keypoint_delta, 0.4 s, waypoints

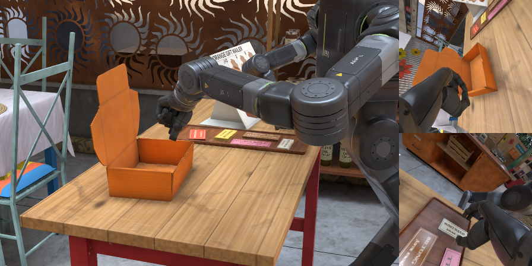R 287 502 1720, 2 100 -1, 94 -2 -35, 49, tips 15 15 124, 23 78 126, 6 79 125, -10 40 66, -22 39 59. L -70 399 1259, -35 94 3, 16 9 -98, 0, tips 16 -41 106, 20 -50 107, 6 -45 63, -10 -43 56, -22 -42 51. Base. Camera 574, 0 29 96, 100 0 0

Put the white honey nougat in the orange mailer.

R501553500t500500500i500500500m501500500r500500500l500500500 L500500500500500500500500500t504483489i503515488m500500500r500500500l500500500 B500500500
